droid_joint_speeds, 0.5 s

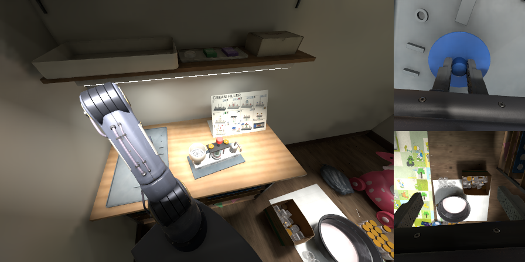R joints -20 -8 -25 102 -24 85 26, 326 -344 342, 0 0 -100, 47 88 0, 110. L joints 81 21 5 106 -11 34 1, 147 585 61, 0 0 -100, -93 37 0, 21. Torso joints 556. Base. Head 43 47. Camera 29 56 749, 50 46 -73, 68 -73 0

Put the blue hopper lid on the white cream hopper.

[0.00, 0.00, 0.00, 0.00, 0.00, 0.00, 0.00, 0.00, -0.32, -0.58, 0.09, 0.30, -0.07, 0.33, 0.35, 0.86, 0.000, 0.000, 0.000, 0.000, 0.00, 0.00]
